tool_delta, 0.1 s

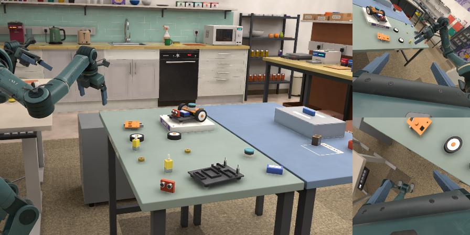R -343 345 1528, 0 91 41, 87 21 -45, 110. L -627 241 1728, 82 33 -47, -35 -35 -87, 110. Base. Camera 535, 1 27 96, 100 -3 0

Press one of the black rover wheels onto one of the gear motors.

R509526493483508511500
